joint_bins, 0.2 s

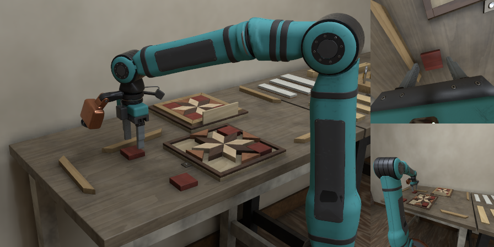R joints -30 0 107 0 73 -61, 566 296 49, 0 0 -100, -100 -3 0, 68. Base. Camera -562 841 615, 78 -50 -38, -54 -84 0

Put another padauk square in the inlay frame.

128 128 128 128 128 128 158 128 128 128
